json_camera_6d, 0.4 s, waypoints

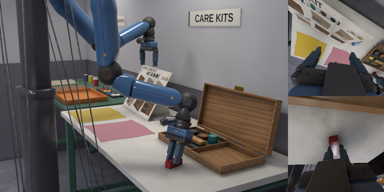R 110 240 1293, -25 97 -3, 68 15 -71, 25. L 27 -185 1948, 0 98 20, 67 15 -73, 94. Base. Camera 525, 0 -98 -20
{"right": {"position": [0.110, 0.240, 1.293], "rotation": [0.687, 0.200, 0.699, 0.684, 0.148, -0.714], "gripper": 0.025}, "left": {"position": [0.027, -0.185, 1.948], "rotation": [0.744, -0.137, 0.654, 0.668, 0.149, -0.729], "gripper": 0.094}, "base": [0.000, 0.000, 0.000]}

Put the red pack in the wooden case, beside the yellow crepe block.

{"right": {"position": [0.110, 0.196, 1.274], "rotation": [0.621, 0.193, 0.760, 0.750, 0.135, -0.647], "gripper": 0.022}, "left": {"position": [0.027, -0.185, 1.948], "rotation": [0.744, -0.137, 0.654, 0.668, 0.149, -0.729], "gripper": 0.094}, "base": [0.000, 0.000, 0.000]}
